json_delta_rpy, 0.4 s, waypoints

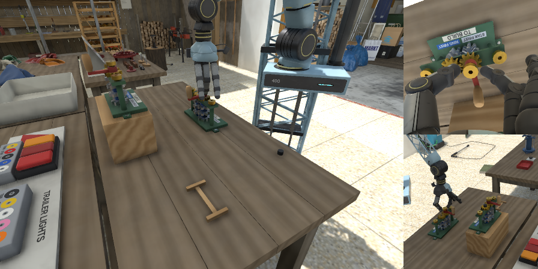R 405 -327 162, 0 0 -100, 85 52 0, 37, tips 0 -32 176, 30 106 171, 0 28 178, -30 112 168. Base. Camera 1179 -36 436, -79 -31 -52, -36 93 -2

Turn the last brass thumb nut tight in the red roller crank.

{"arm": {"position": {"x": 0.1, "y": 0.3, "z": -0.1}, "rotation": {"roll": 0.0, "pitch": 0.0, "yaw": 40.5}, "grip": 0.25, "thumb": {"thumb_x": 0.0, "thumb_y": 1.0, "thumb_z": 0.0}, "index": {"index_x": 0.0, "index_y": 17.8, "index_z": -12.6}, "middle": {"middle_x": 0.0, "middle_y": 0.7, "middle_z": 0.5}, "ring": {"ring_x": 0.0, "ring_y": 12.2, "ring_z": -10.1}}, "base": {"forward": 0.1, "left": 0.0, "turn_left": 0.0}}
